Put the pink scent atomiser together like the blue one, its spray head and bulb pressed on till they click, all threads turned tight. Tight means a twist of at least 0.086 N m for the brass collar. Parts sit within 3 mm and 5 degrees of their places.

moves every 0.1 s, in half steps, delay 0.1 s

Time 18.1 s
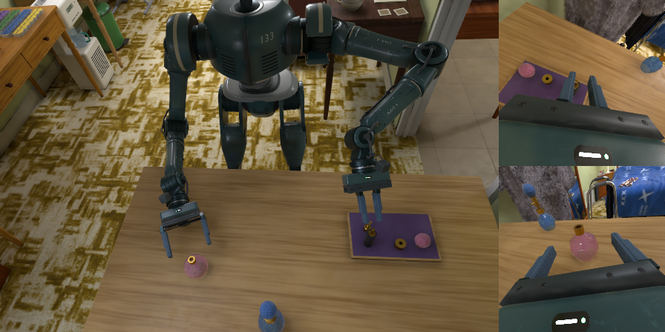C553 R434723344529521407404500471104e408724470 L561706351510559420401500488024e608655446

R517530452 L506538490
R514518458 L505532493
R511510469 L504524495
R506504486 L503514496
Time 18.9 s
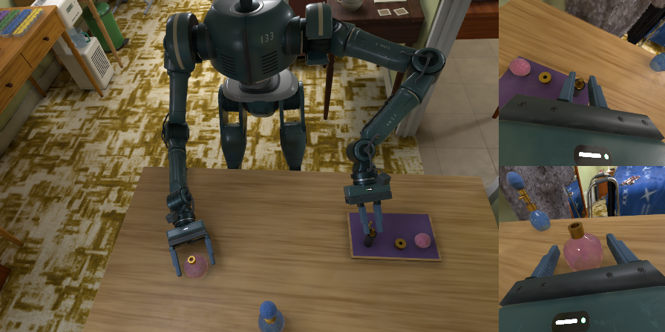C553 R438729333528521406404500471088e411720459 L562714349510559420401500488019e607659444

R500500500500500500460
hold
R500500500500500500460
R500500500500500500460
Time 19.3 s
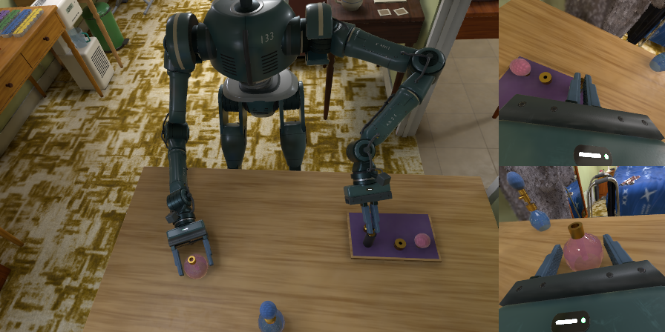C553 R438729333528521406404500471068e411720459 L563714349510559420401500488007e607659444

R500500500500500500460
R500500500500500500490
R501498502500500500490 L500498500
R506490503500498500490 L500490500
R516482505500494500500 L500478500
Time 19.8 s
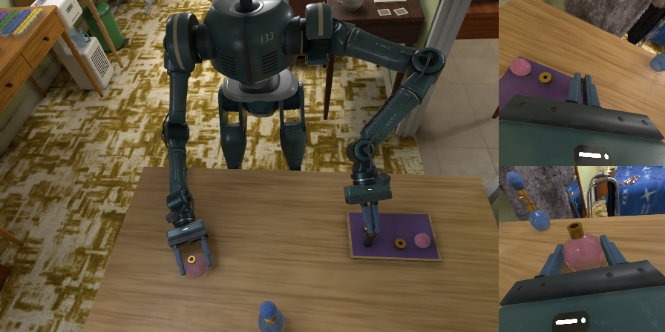C553 R438729333528521406404500471066e411720459 L563714349510559420401500488007e607659444

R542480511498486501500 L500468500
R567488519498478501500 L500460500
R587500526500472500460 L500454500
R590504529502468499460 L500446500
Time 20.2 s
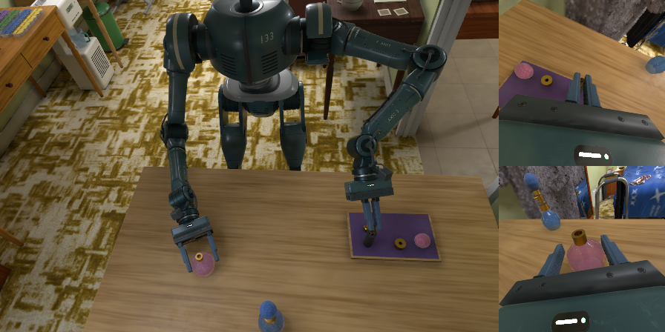C553 R446726335537521409407499462070e410719459 L562708349510559420401500488008e607657445

R596504531502466499460 L501442502
R594504531502468499460 L498442501e506476508
R594502531500468500490 L492448502500506500500e507478510
R589502532500470500490 L485458506500512500500e509484513
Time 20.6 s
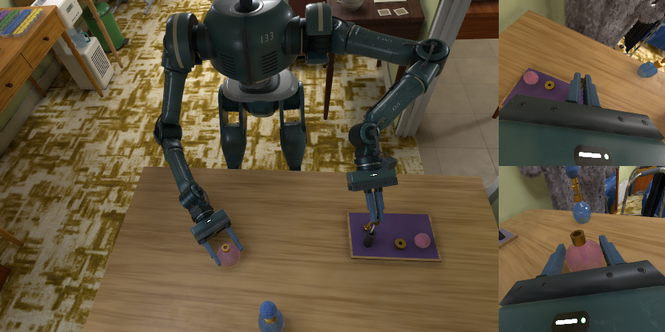C553 R467726342558521421420500440062e405714453 L562695349509559420401500488007e609651447

R591502531500468500490 L481472510500518500500e507492512
R591504531502468499500 L477486512500520500500e507494512
R591504531500468500500 L474496511498520501500
R590504533500470500500 L474502511498520501500
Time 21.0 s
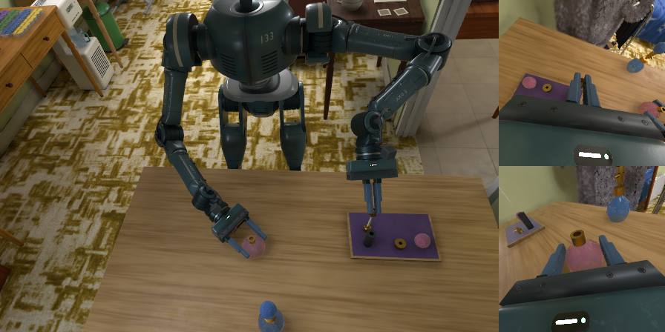C553 R484726347573521435433500426062e409713450 L558690351500559419400500499007e610650449

R592504532501468502500 L475506513500520500500
R591504531501468502500 L475506513500520500500
R589504532500468500500 L474506514500520500500
R588504533500470500500 L472506515500518500500
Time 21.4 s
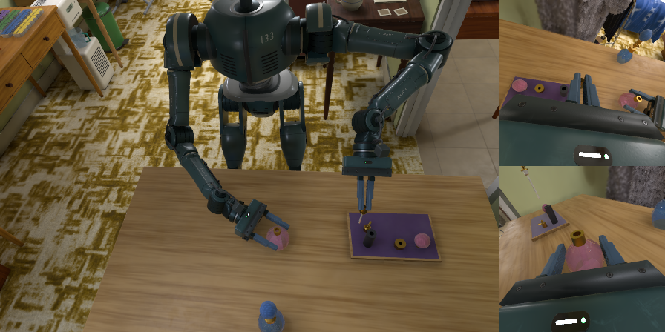C553 R505726354587521455454500411062e422711444 L552691354487559420401500515007e611651452

R584504530501472502500 L474508514500514500500
R575506526501474502500 L475510513500510500500
R556508520501480502500 L481510510
R537512514501488502500 L486508508
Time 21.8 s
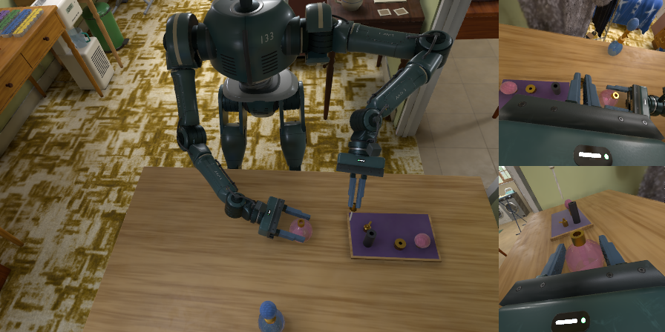C553 R520726359594520471471500404062e431708440 L548692357480559421403500524007e612651452

R518512508501494502500 L493504504
hold
hold
hold
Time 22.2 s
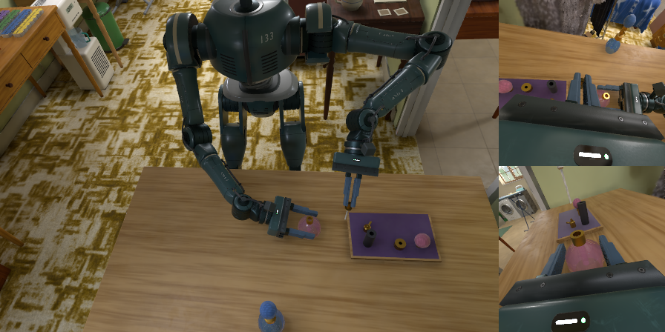C553 R524726361595520477476500403062e436706439 L546693358480559421403500525007e611651452

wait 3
L503500496
hold
hold
L500502500
R503516501
R503520501
R500502500500500500500
